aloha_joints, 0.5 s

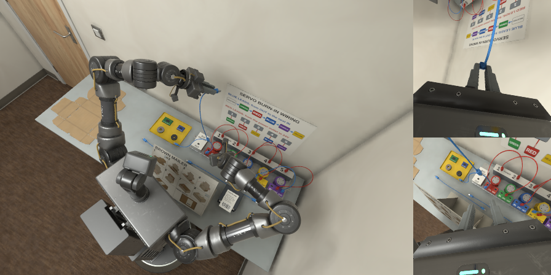R joints 123 30 -93 130 -56 5 140, 444 -47 384, 29 50 -82, 87 -50 0, 34. L joints 151 27 -89 95 -72 18 -35, 505 89 708, 71 -41 -57, 50 86 0, 14. Torso joints 757. Base. Camera 42 -296 1404, 37 30 -88, 72 -69 6
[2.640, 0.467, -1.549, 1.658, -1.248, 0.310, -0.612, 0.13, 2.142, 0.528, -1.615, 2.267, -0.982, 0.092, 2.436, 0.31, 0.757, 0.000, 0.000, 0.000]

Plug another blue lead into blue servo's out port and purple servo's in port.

[2.785, 0.237, -1.707, 1.147, -1.271, 0.550, -0.856, 0.00, 2.143, 0.527, -1.615, 2.266, -0.982, 0.093, 2.436, 0.31, 0.757, 0.000, 0.000, 0.000]
